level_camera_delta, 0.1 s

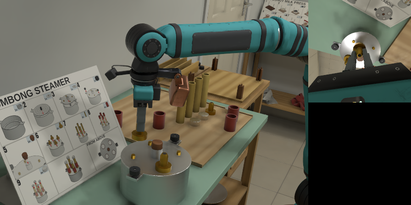R 0 499 1026, 0 100 0, -6 0 100, 20. Camera 1514, 3 39 92, 100 -7 0

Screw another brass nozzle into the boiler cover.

R487526478499485501481
